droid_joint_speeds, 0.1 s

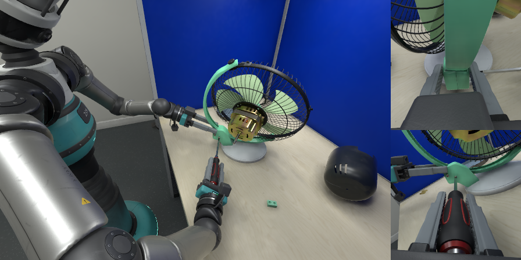R joints 66 60 -117 88 -136 -51 50, 434 -128 64, 47 88 -1, 76 -42 -50, 30. L joints 18 33 -40 118 7 -43 33, 495 37 90, 84 -42 -35, -45 -89 0, 38. Torso joints 157. Camera 256 -515 507, 22 78 -58, 95 -30 -3

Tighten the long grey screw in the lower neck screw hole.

[-0.19, 0.03, 0.28, -0.02, -0.23, 0.04, -2.11, 1.00, -0.01, 0.00, 0.00, 0.00, -0.01, 0.00, 0.00, 0.67, 0.002]
